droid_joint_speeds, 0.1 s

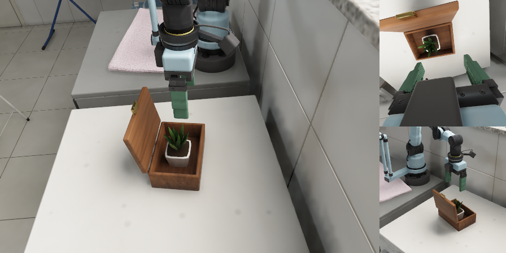R joints 15 15 104 0 90 86, 393 -105 177, 0 0 -100, -98 19 0, 92. Camera 848 -103 555, -69 1 -72, 6 100 -5

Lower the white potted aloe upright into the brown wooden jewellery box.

done
